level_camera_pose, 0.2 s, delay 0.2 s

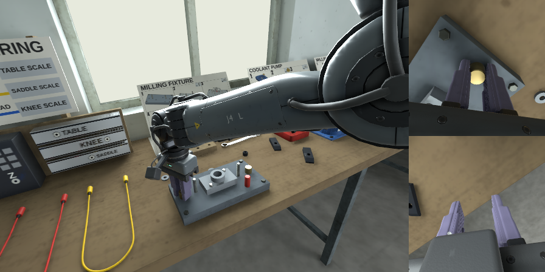R 511 295 599, -1 100 0, 100 1 -7, 40. L -88 372 395, 0 100 1, -81 0 58, 21. Base. Camera 414, -3 46 89, 100 7 0
R628574400499600500600501493040 L478593349500600501419500558021 B500500500

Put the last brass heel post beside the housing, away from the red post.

L478593349500600501419500558032
